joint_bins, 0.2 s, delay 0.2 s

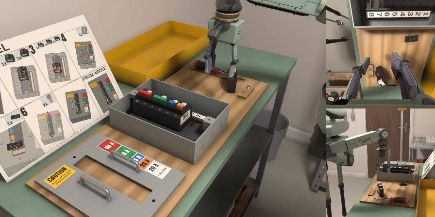R joints 92 112 -65 113 -59 102 -56, 565 -184 136, 0 0 -100, 100 -8 0, 56. Torso joints 582. Base. Camera 300 608 548, 42 -71 -56, -86 -50 0

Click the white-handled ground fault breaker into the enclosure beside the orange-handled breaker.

136 126 122 117 122 129 172 119 129 128 128 128
